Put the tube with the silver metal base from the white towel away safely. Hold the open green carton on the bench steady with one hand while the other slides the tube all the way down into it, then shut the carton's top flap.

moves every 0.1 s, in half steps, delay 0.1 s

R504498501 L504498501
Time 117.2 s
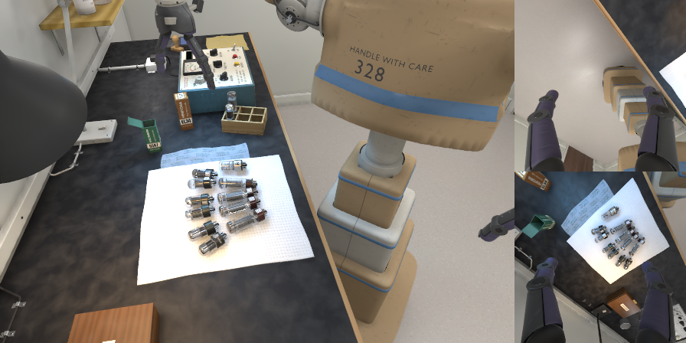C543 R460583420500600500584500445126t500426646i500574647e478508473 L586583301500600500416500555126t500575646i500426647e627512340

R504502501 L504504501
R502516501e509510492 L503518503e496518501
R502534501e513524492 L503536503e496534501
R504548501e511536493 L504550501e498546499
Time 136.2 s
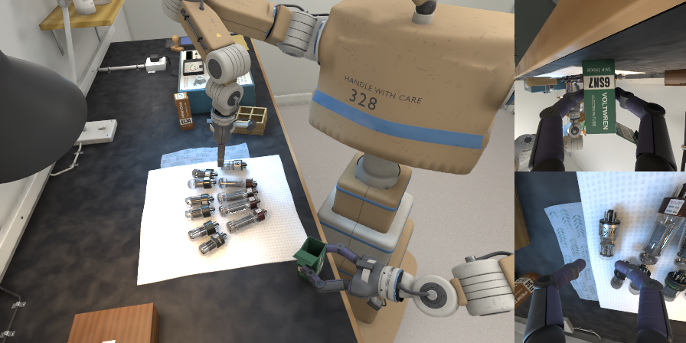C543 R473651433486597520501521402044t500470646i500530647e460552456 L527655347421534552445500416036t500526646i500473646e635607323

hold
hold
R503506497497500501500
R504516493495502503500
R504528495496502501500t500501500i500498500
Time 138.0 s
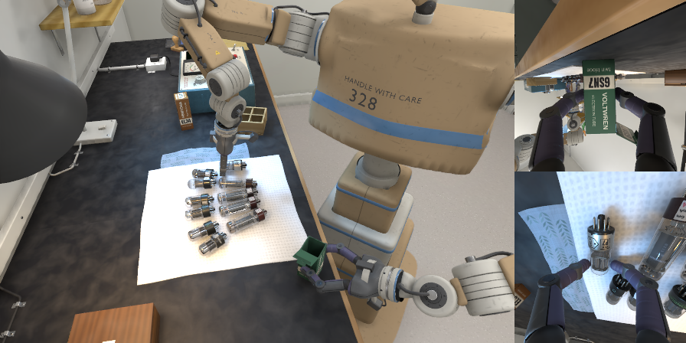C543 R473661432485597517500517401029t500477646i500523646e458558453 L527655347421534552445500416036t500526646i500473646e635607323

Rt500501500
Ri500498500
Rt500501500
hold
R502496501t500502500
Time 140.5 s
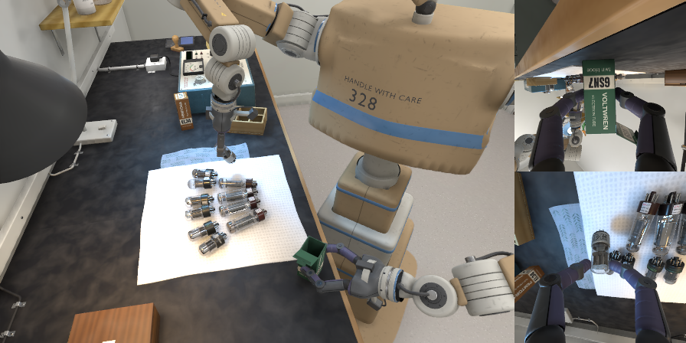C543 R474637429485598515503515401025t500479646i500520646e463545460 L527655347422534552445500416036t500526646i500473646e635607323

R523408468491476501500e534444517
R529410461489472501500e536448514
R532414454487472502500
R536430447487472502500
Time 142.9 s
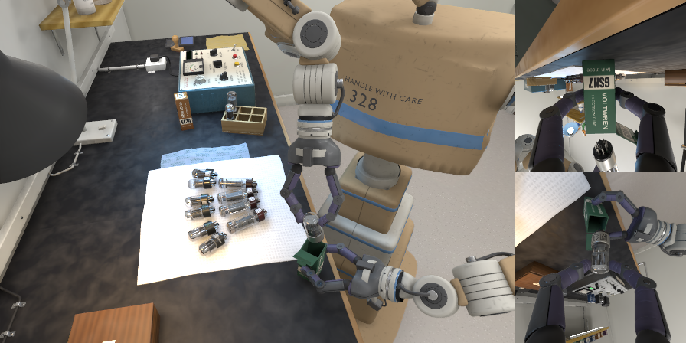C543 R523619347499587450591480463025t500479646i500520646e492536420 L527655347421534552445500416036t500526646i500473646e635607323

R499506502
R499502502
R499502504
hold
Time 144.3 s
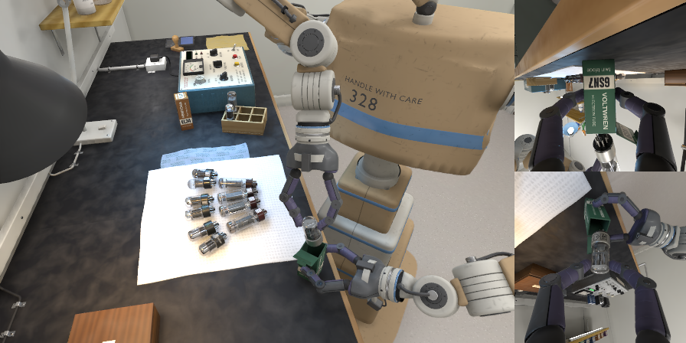C543 R523621347499587450591479463025t500479646i500520646e491537419 L528655346421534552445500416036t500526646i500473646e635607323

R501498504
R503502505497500501500
R503506505
R503508505497500501500
R503508505
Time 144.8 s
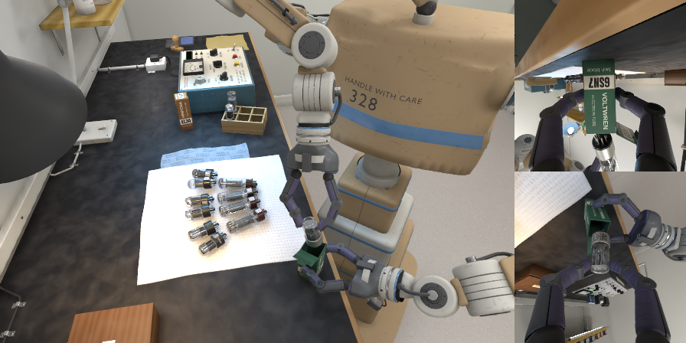C543 R523622347499586449591480463025t500479646i500520646e491538419 L528655346421534552445500416036t500526646i500473646e635607323

R504510506497500501500
R504510506497500501500
R504508506496500501500
R503508505
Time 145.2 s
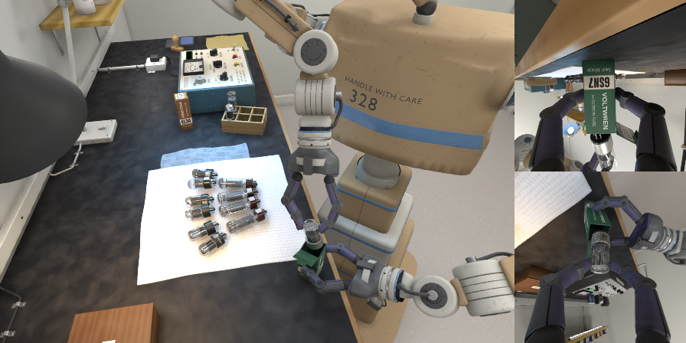C543 R524625348498585447591480464025t500479646i500520646e491539418 L528655346421534552445500416036t500526646i500473646e635607323

R501508504e503502497
R501508504497500501500e503502497
R499504504
R495502503
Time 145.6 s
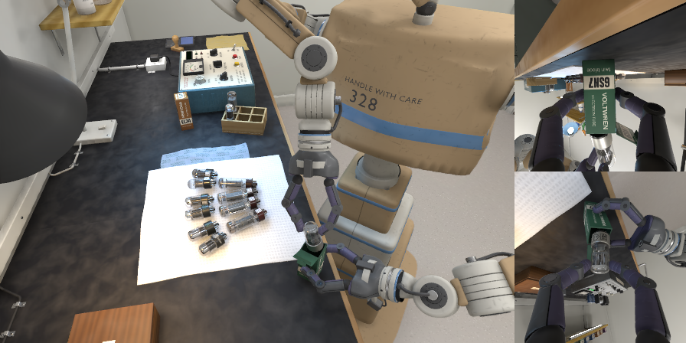C543 R524627348497584446591479464025t500479646i500520646e491539417 L528655346421534552445500416036t500526646i500473646e635607323

R493502502
R494502500
R496502501
R495502503
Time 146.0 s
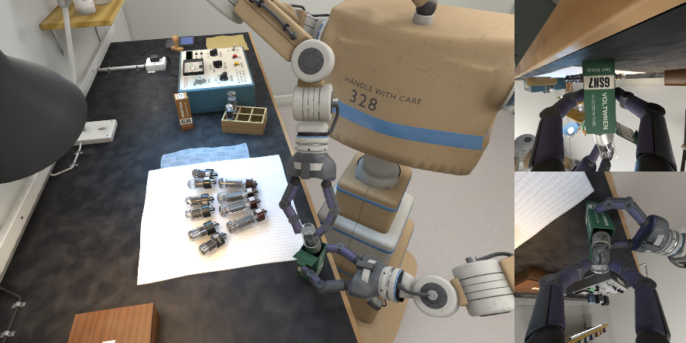C543 R523628348498584446591479464025t500479646i500520646e490540417 L528655346421534552445500416036t500526646i500473646e635607323

R495502503
R499504502499500504500
R505504504499500510500
R511504506498500514500
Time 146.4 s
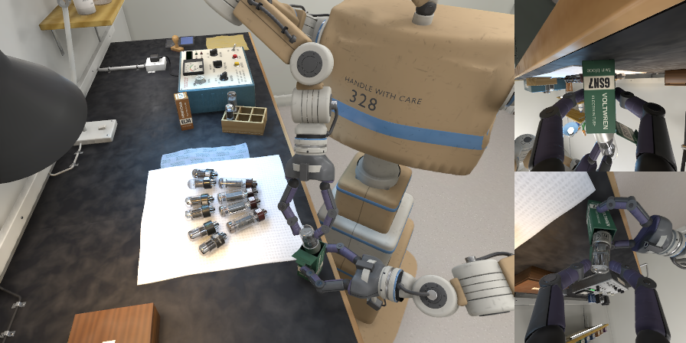C543 R523629348495584445591482464025t500479646i500520646e492540416 L527655347421534552445500416037t500526646i500473646e635607323

R511502506497500516500
R511504504497500516500
R511504506497500516500
R511504506497500516500
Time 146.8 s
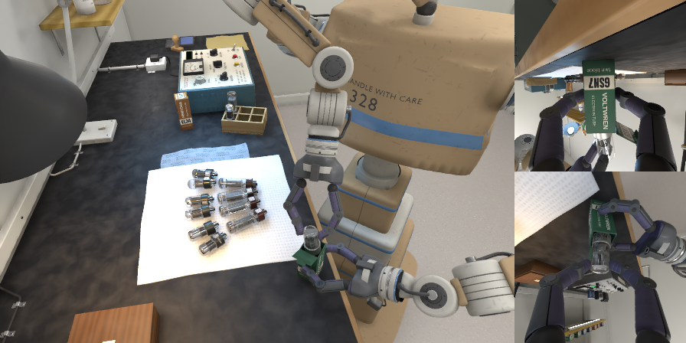C543 R525630348486581444593491464025t500479646i500520646e500539412 L527655347421534552445500416037t500526646i500473646e635607323

R511504506495500515500
R509504505496500513500
R507504504499500510500
R505506504500500506500
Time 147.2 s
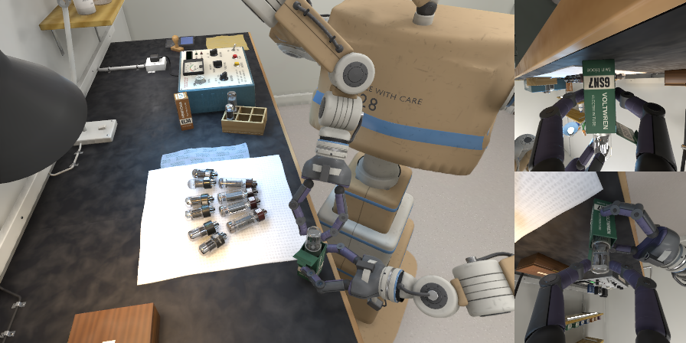C543 R527631349479579442594499465025t500479646i500520646e508539409 L528655346421534552445500416037t500526646i500473646e635607323

R501508503
R499510504
R499510504
R501510504
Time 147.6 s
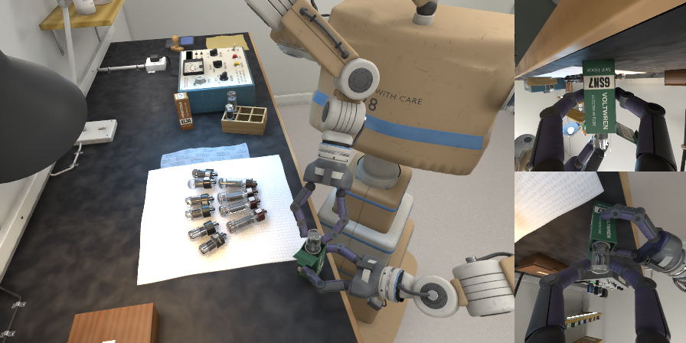C543 R527634349478578442593500465025t500479646i500520646e509541408 L528655346421534552445500416037t500526646i500473646e635607323

R501510503
R499510502
R499508504
R501508504
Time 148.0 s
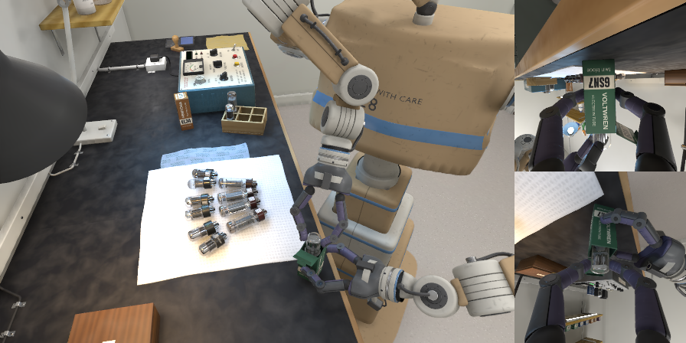C543 R527636349478578442593500464025t500479646i500520646e509542406 L528655346421534552445500416037t500526646i500473646e635607323

R501508504
R499504502
R499500502
hold
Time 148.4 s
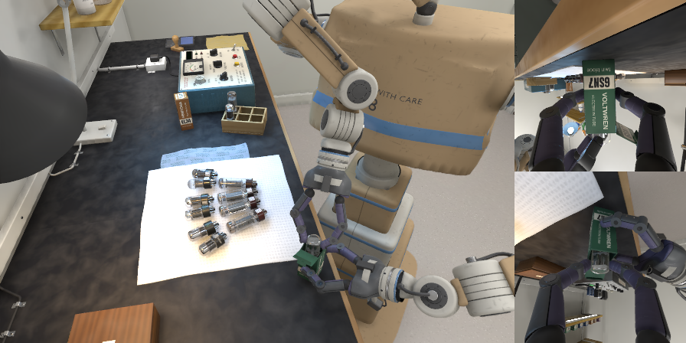C543 R527638349478578442594500465025t500479646i500520646e509543406 L528655346421534552445500416037t500526646i500473646e635607323

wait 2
Rt500505499i500494499
Rt500499500i500499500
Rt500498500i500502500
Rt500496500i500504500
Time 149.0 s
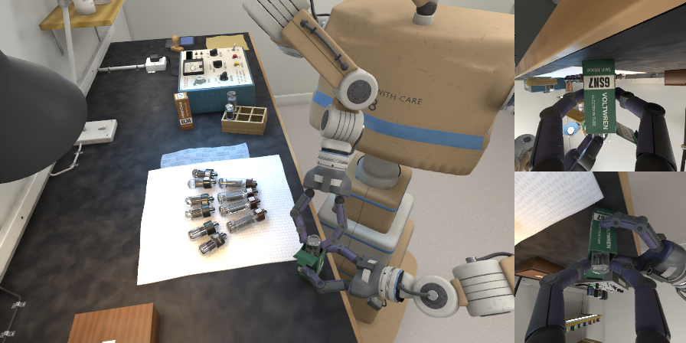C543 R527638349478578442593500465027t500478646i500521647e509544406 L528655346421534552445500416037t500526646i500473646e635607323

hold
Ri500503500
Rt500499500i500502500
Rt500499500i500502500
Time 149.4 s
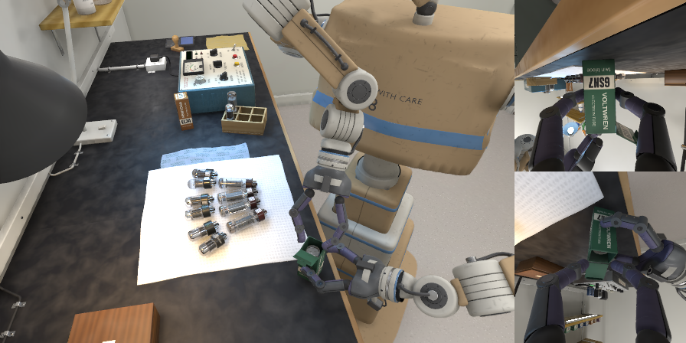C543 R527638349478578442593500465034t500474646i500525646e509543406 L528655346421534552445500416037t500526646i500473646e635607323

Rt500499500
hold
hold
R496490499504502493500t500512500i500488500
R492484493511506487500e472490514
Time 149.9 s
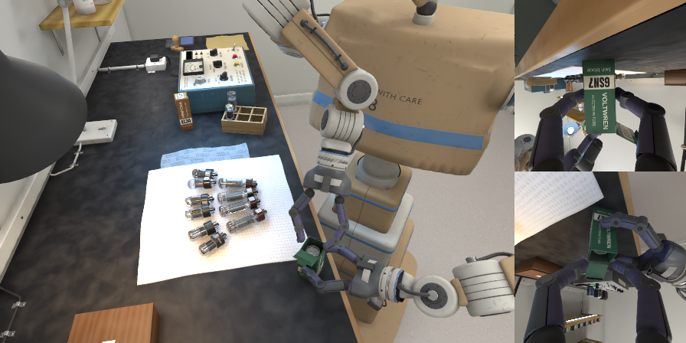C543 R527637348479579443593499464032t500476646i500524647e508543406 L528655346421534552445500416037t500526646i500473646e635607323

R487476487518508483500t500508500i500491500
R488470486524508478500t500504499i500494498
R486468485525508474500t500502500i500497500
R485468482525508474500t500503499i500496499
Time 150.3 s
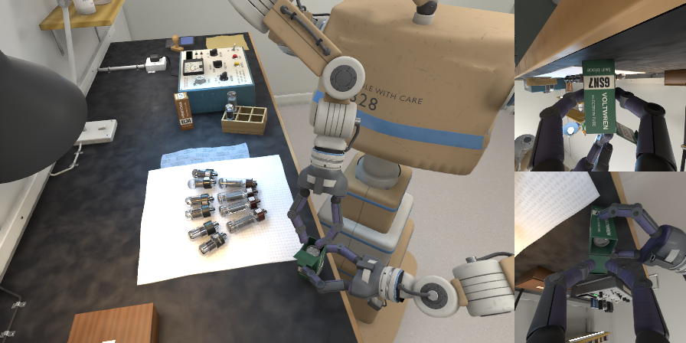C543 R524632345488590457590491458012t500486646i500514646e501541410 L528655346421534552445500416037t500526646i500473646e635607323

R480474477525508474500t500505498i500492497
R476482469525508474500t500501500i500498500
R472490462525508474500t500503499i500496498
R471496459523508476500t500499501i500502501
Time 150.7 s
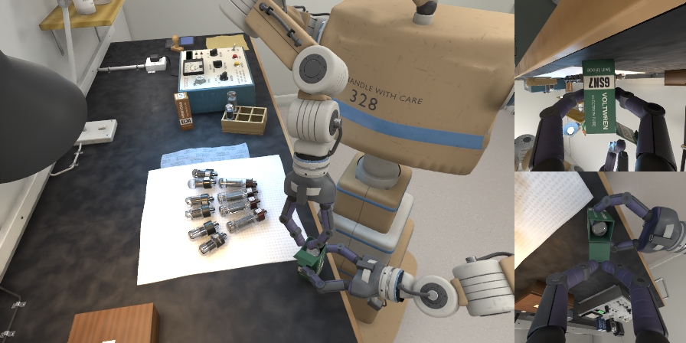C543 R520629339504597475585484450004t500488645i500509645e500545408 L528655346421534552445500416037t500526646i500473646e635607323

R476502465516506484500t500498501i500504502
R479512472507504492500i500504502
R488526484
R496538494
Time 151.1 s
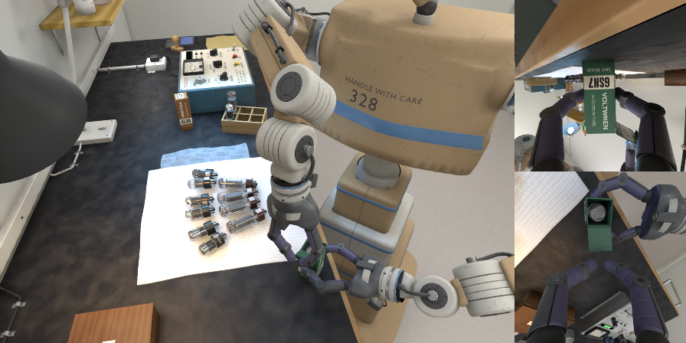C543 R516632333511598482582481446009t500487646i500512646e504553403 L528655346421534552445500416037t500526646i500473646e635607323

R497544501
R500538506
R503518509500500500500
R506494513
